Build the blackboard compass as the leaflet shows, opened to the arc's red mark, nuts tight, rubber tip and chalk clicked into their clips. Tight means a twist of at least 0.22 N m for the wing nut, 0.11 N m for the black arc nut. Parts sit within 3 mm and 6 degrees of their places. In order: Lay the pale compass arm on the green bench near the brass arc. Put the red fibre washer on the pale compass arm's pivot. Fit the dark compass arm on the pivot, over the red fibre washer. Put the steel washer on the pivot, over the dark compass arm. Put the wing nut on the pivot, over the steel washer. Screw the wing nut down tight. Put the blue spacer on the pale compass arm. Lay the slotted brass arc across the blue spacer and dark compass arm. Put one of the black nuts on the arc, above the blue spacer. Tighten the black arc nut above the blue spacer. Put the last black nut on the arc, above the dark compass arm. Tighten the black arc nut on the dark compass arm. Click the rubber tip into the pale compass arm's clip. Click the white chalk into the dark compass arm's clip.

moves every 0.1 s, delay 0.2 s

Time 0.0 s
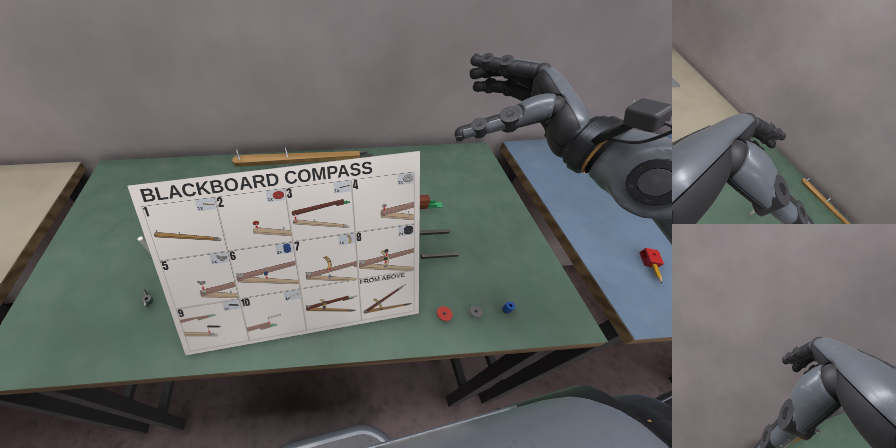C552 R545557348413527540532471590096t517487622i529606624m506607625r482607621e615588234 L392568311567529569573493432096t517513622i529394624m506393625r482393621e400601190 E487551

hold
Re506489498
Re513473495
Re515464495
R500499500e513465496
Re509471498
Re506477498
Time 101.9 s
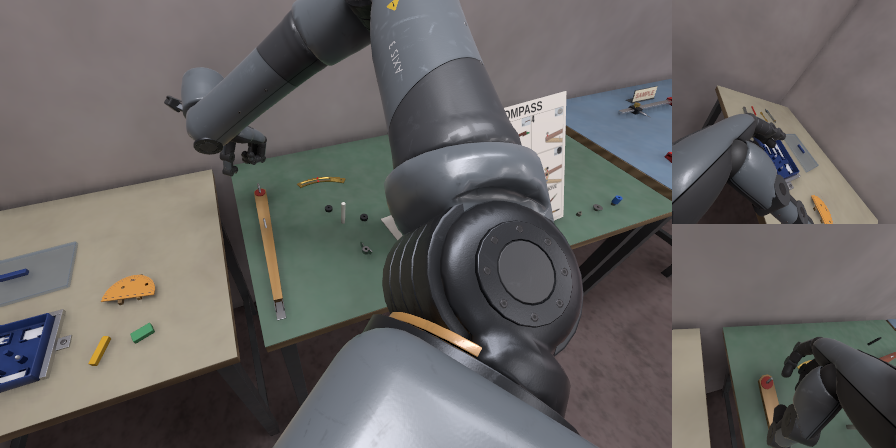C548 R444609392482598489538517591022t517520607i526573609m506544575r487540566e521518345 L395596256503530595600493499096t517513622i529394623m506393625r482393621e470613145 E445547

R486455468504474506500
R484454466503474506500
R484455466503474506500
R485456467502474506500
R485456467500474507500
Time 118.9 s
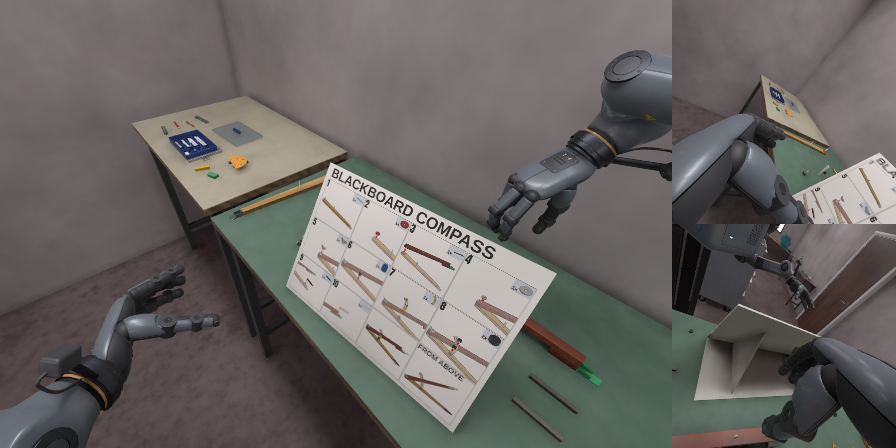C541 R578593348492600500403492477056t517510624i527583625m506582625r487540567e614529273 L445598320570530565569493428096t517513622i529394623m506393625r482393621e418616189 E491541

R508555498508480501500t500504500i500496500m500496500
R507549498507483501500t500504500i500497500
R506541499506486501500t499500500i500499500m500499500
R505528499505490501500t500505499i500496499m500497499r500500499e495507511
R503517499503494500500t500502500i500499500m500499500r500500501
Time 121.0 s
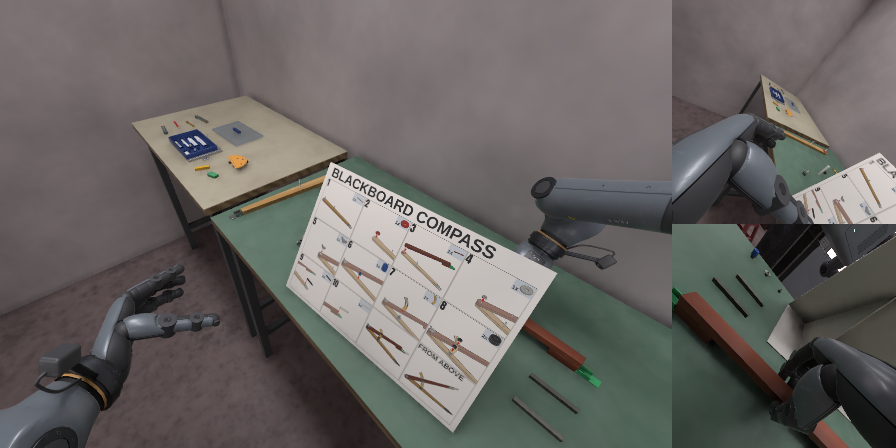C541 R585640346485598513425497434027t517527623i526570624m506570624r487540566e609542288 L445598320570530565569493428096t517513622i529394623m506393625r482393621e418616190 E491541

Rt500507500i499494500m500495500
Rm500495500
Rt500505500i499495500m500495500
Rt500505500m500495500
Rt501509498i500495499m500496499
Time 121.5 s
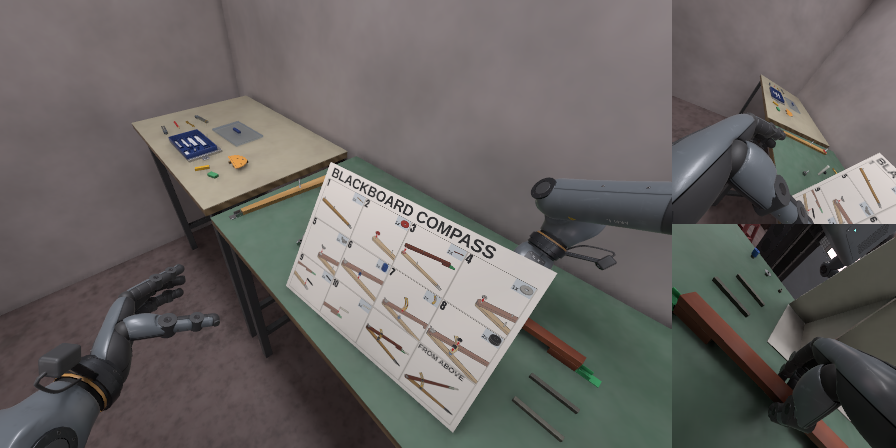C541 R585640346485598513425497434024t517527624i525567625m506567625r487540567e609542288 L445598320570530565569493428096t517513622i529394623m506393625r482393621e418616190 E491541

Rt502523492i499489496m500490495r500500497
Rt504536484i499482493m500484492
Rt505537483i498481493m500483492r500500497
R499497500t505537483i498480493m500482492r500500497
R499494500r500500497
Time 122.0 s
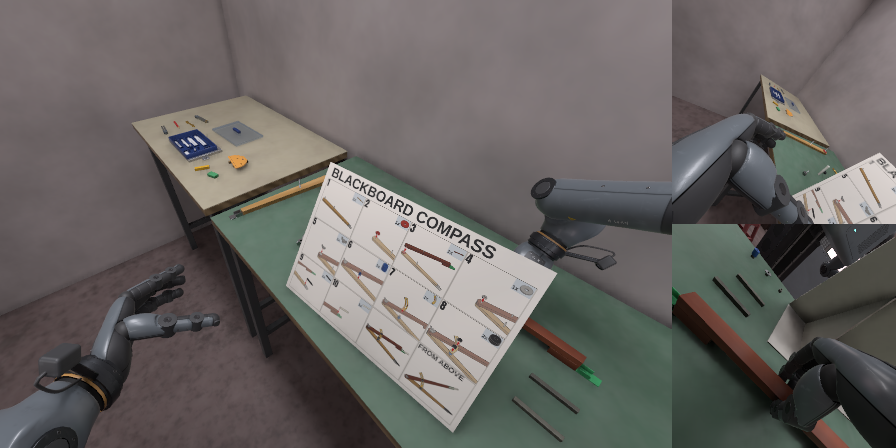C541 R585640346485598513425497434018t516530623i525565624m506565624r487540564e609542288 L445598320570530565569493428096t517513622i529394623m506393625r482393621e418616189 E491541

R500489500r500500497
R500485500m500481491r500500497
R500484500
R500487499r500501498
R500492500
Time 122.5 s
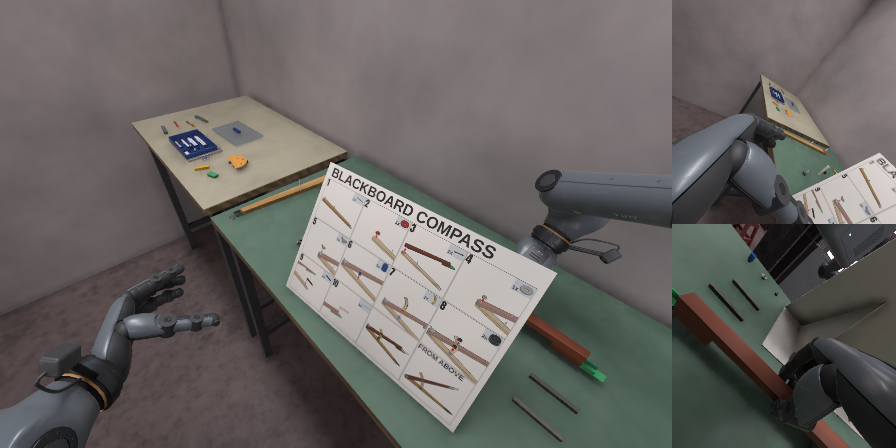C541 R585634346485598514425498434018t516530623i525565625m506565625r487540559e610540286 L445598320570530565569493428096t517513622i529394623m506393625r482393621e418616190 E491541

hold
R500500500t506536483r500501499
hold
R500499499
R500496500
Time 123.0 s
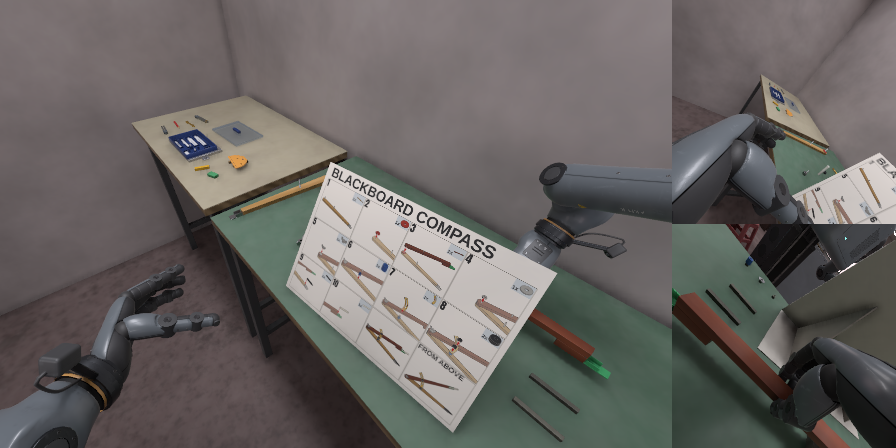C541 R585633346485598513425497434018t516530623i525565625m506565625r487542557e611539285 L445598320570530565569493428096t517513622i529394623m506393625r482393621e418616189 E491541

R499491500
R498482500
R498473499e502488492
R496461498
R494452498
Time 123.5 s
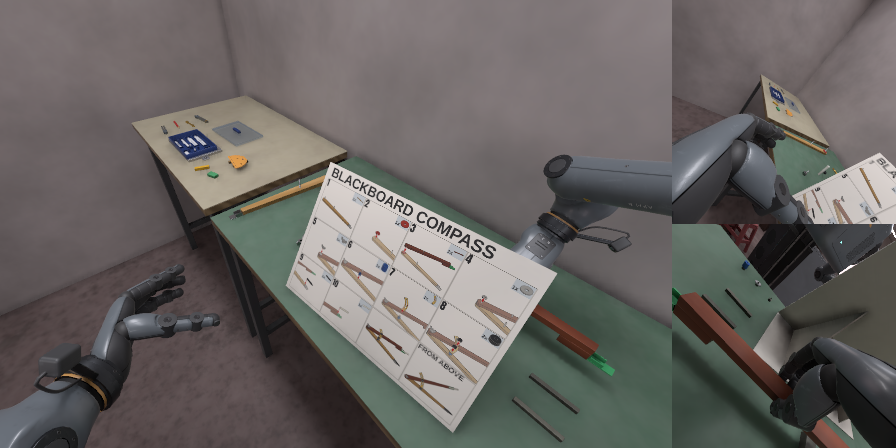C541 R584627346485598513425497434018t516530623i525565625m506565625r487542557e611538283 L445598320570530565569493428096t517513622i529394623m506393625r482393621e418616189 E491541

R494446498
R493443498
R492441498
R492441498
R492441498
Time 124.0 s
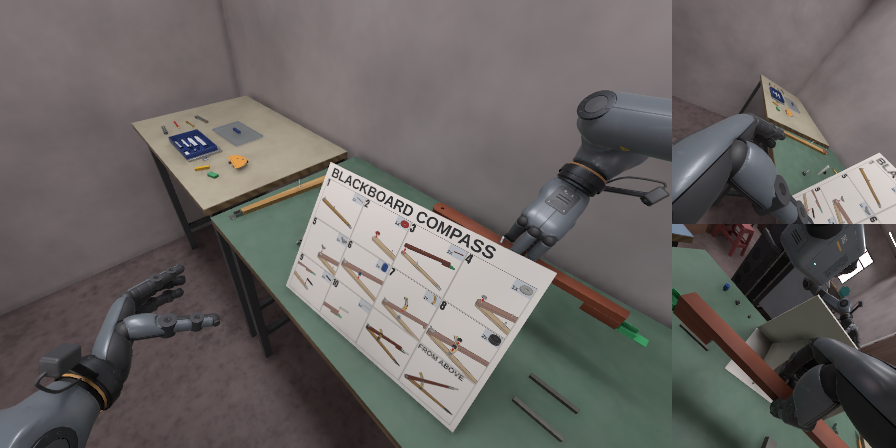C541 R581600345485598514425498434018t517530623i525565625m506565625r487542557e614531275 L445598320570530565569493428096t517513622i529394623m506393625r482393621e418616189 E491541

R492442498
R492442498e496489499
R492442498
R492441499
R491442498
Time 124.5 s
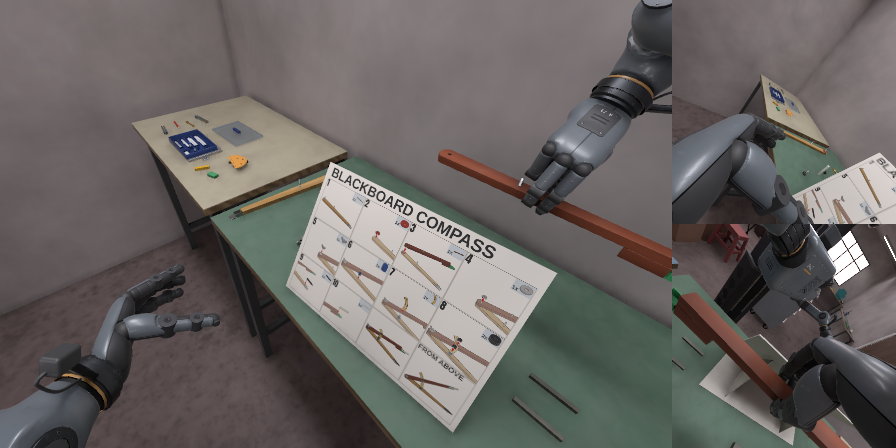C541 R577564344485598514425498434018t517530623i525565625m506565625r487542557e613525271 L445598320570530565569493428096t517513622i529394623m506393625r482393621e418616190 E491541

R487444497
R482448496500500501500
R474452494
R467456493e487484509
R460463492e487483508
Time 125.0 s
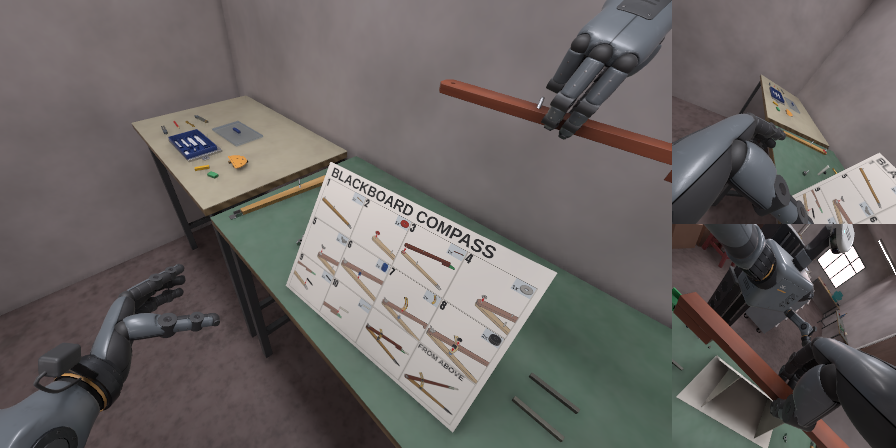C541 R568535342485598514425498434018t517530623i525565625m506565625r487542557e608519276 L445598320570530565569493428096t517513622i529394623m506393625r482393621e418616190 E491541

R455472491e488486508
R451484489e489490507
R450495489e491493506
R448506489e493495506
R449514490e493496506
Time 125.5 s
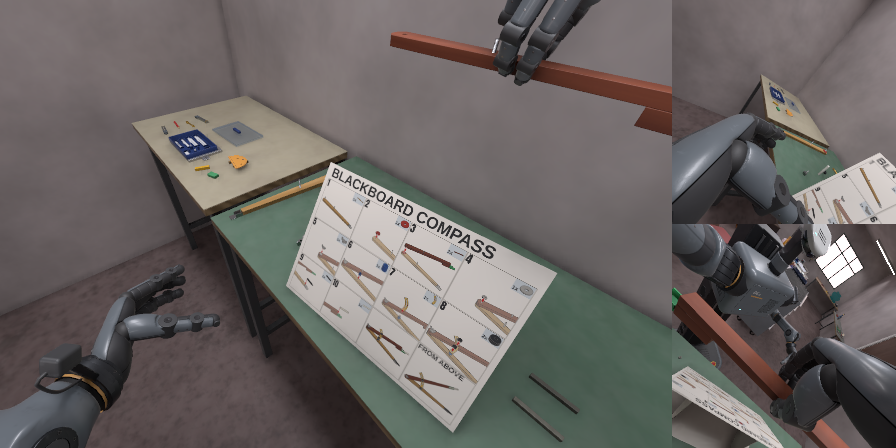C541 R546523338485598514425498434018t517530623i525565625m506565625r487542557e603513279 L445598320570530565569493428096t517513622i529394623m506393625r482393621e418616189 E491541

R455517491e494497506
R463516492e494498506
R474513495e496499504
R484509497
R494504498
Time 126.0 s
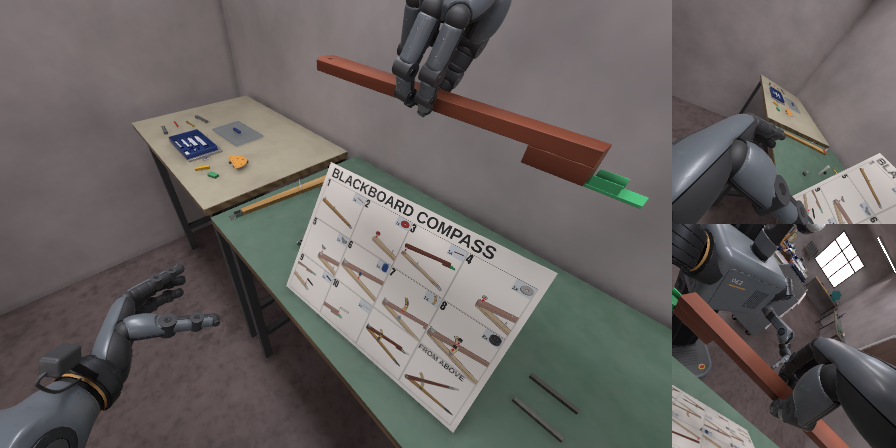C541 R522531333486598514425498434018t517530623i525565625m506565625r487542557e599511283 L445598320570530565569493428096t517513622i529394623m506393625r482393621e418616189 E491541

R499501499
hold
hold
B500500501
B500500509
B500500522
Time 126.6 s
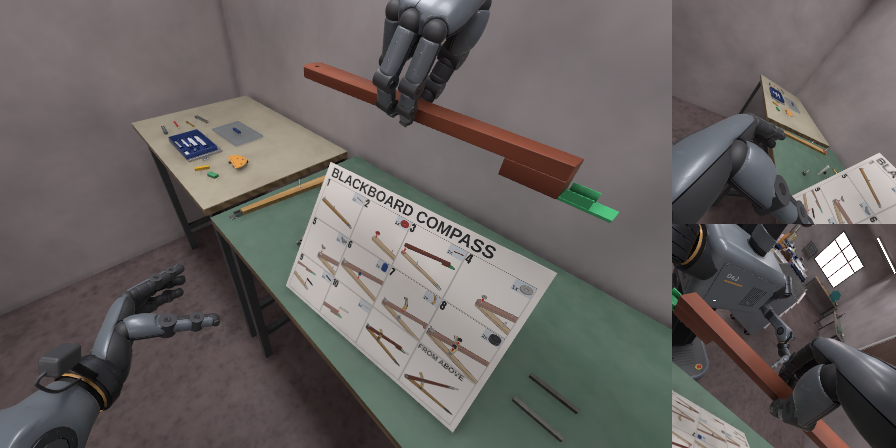C541 R520532332485598514425498434018t517530623i525565625m506565625r487542557e599511283 L445598320570530565569493428096t517513622i529394623m506393625r482393621e418616190 E491541

R499500500 B500500538
L498500499 B500500551
B500500562
R498499500500499500500 B500500569
B500500573
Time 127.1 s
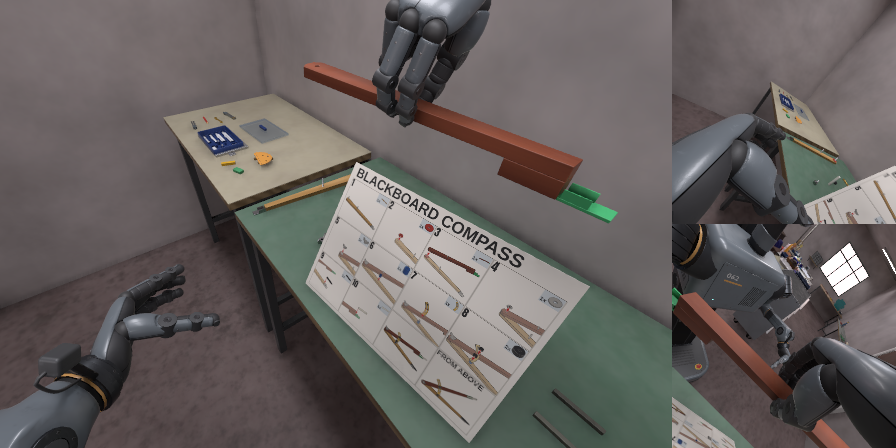C541 R520532333485598514425498434018t517530623i525565625m506565625r487542557e597511286 L445598320570530565569493428096t517513622i529394623m506393625r482393621e418616187 E491541

L499500500 B500500574
B500500573
B500500569
B500500561
B500500550
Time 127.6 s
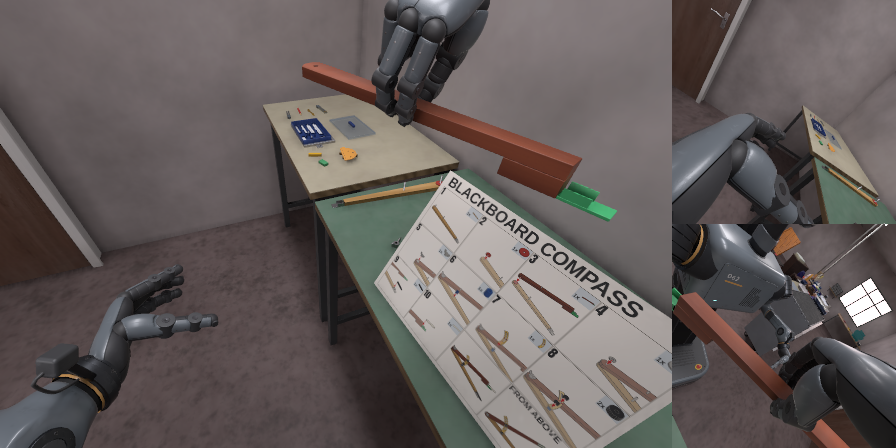C541 R519532333485598514426498433018t517530623i525565625m506565625r487542557e597511286 L445598320570530565569493428096t517513622i529394623m506393625r482393621e418616187 E491541

B500500537
R502500499 L502499500 B500500524
hold
R502499500500501500500 L502500500 B502500501
R502499500 B507500499
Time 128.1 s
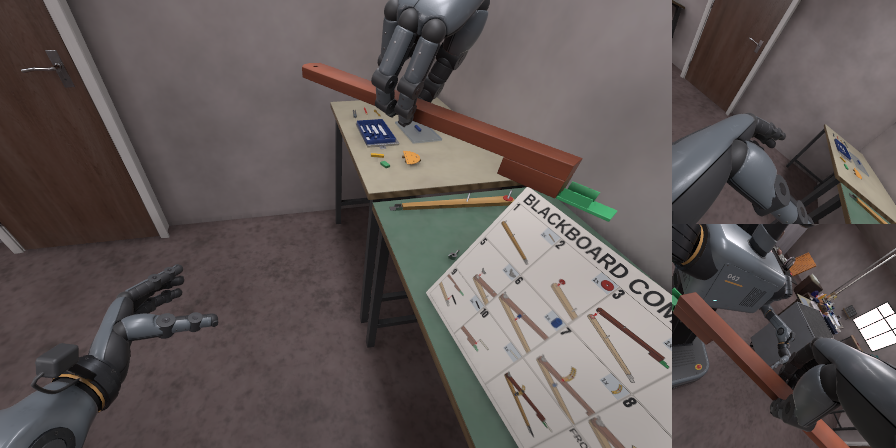C541 R520532333485598514426498433018t517530623i525565625m506565625r487542557e599511284 L445598320570530565569493428096t517513622i529394623m506393625r482393621e418616189 E491541

B512500502
B517500504
B522500506
B527500507
B531500508
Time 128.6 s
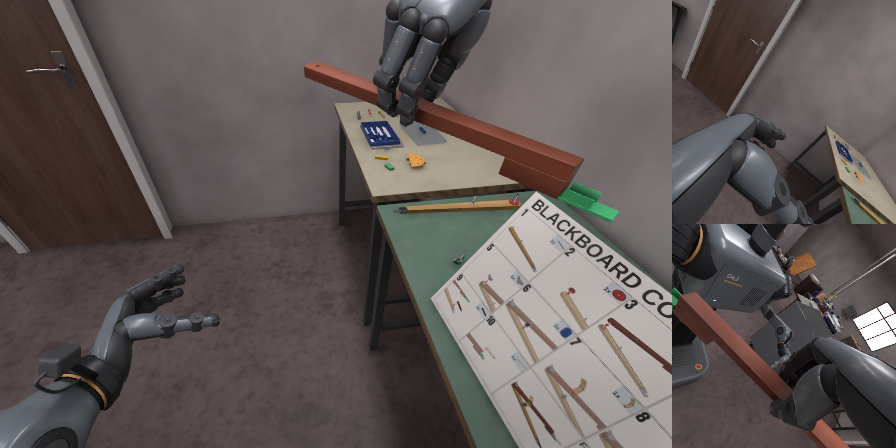C541 R520532333485598514425498434018t517530623i525565625m506565625r487542557e598511284 L445598321570530565569493428096t517513622i529394623m506393625r482393621e417616190 E491541

B535500509
B540500510
B544501511
B548501512
B552501511
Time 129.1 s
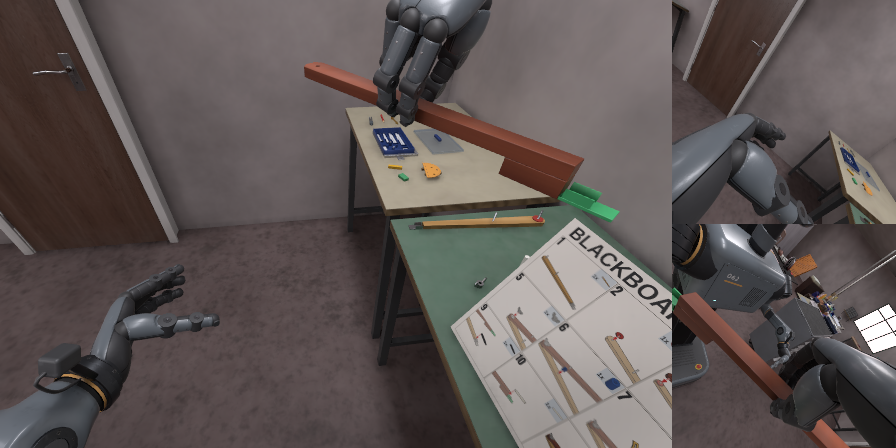C541 R520532333485598514425498434018t517530623i525565625m506565625r487542557e598511287 L445598321570530565569493428096t517513622i529394623m506393625r482393621e417616192 E491541

B555501510
B558501512
B562501513
B565501514
B567501515
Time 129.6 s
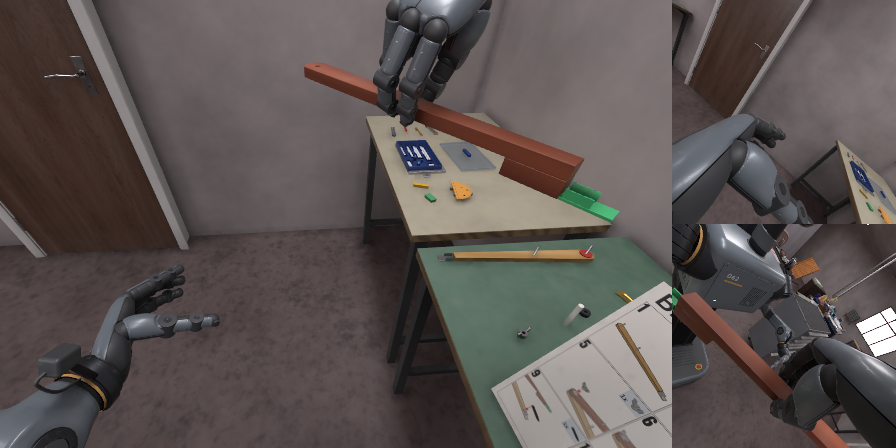C541 R520532333485598514425498434018t517530623i525565625m506565625r487542557e598511284 L445598321570530565569493428096t517513622i529394623m506393625r482393621e417616190 E491541

B569501516
B570501515
B572501516
B573501516
B575501517
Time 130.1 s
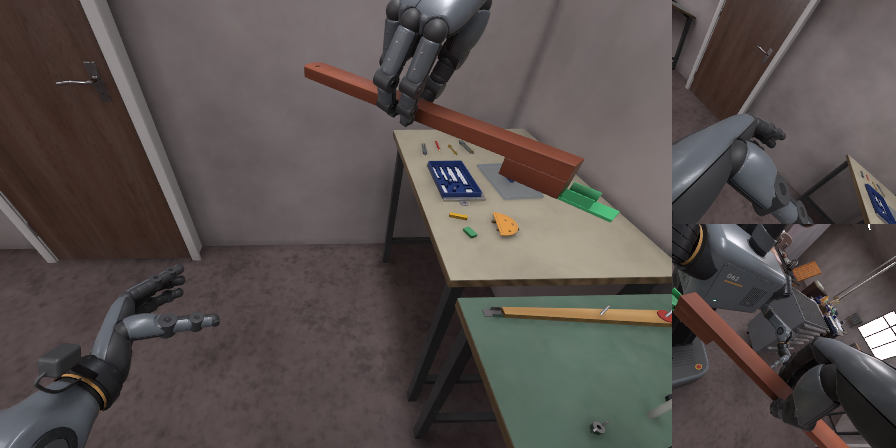C541 R520532333485598514425498434018t517530623i525565625m506565625r487542557e597511288 L445598320570530565569493428096t517513622i529394623m506393625r482393621e417616193 E491541

B575501517
B575501517
B575501517
B575501517
B574502517
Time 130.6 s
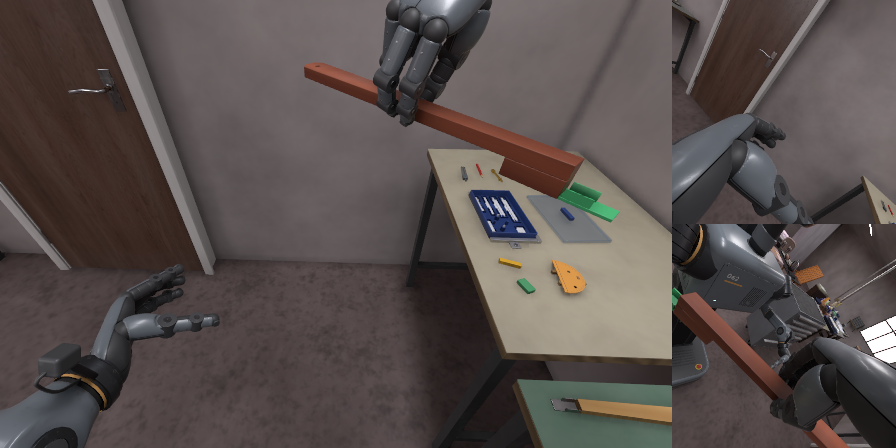C541 R520532333485598514425498434018t517530623i525565625m506565625r487542557e599511283 L445598320570530565569493428096t517513622i529394623m506393625r482393621e418616189 E491541

B573502517
B571501515
B569501513
B568501515
B566501516
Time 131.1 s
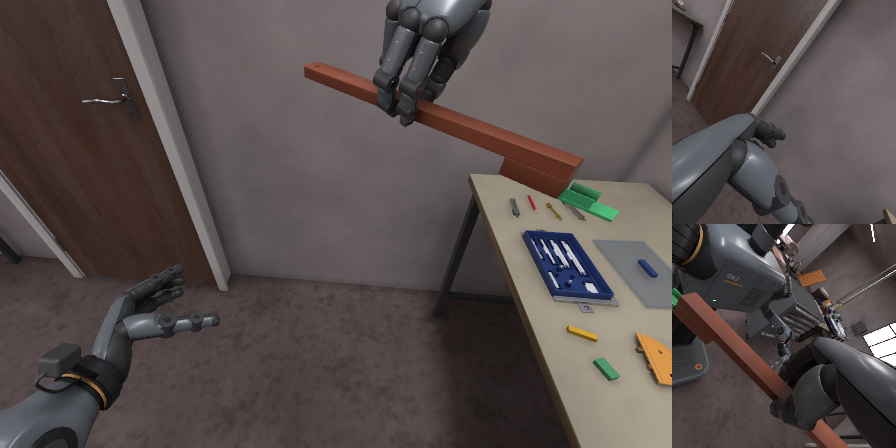C541 R520532333485598514425498434018t517530623i525565625m506565625r487542557e598511287 L445598320570530565569492428096t517513622i529394623m506393625r482393621e417616192 E491541

B563501513
B560501513
B557501513
B553501512
B549501510
